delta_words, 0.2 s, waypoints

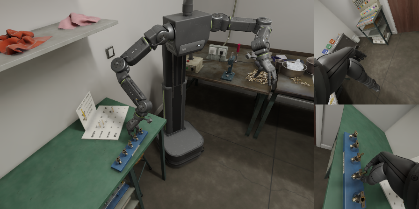R -190 798 695, 0 100 3, -90 2 -43, 9, tips 12 24 104, 13 55 106, 6 36 60, -8 35 53, -18 33 48. L 578 564 862, 0 100 0, -44 0 90, 81, tips 13 10 103, 18 -89 104, 3 -90 105, -11 -90 102, -24 -88 86. Base. Camera 880, -4 64 77, 100 6 0

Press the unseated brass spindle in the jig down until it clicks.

R left 6 up 28 near 3 tipright 1t500500500i500500500m499500502r500499502l500500502 L right 0 tipaway 0 B500500500
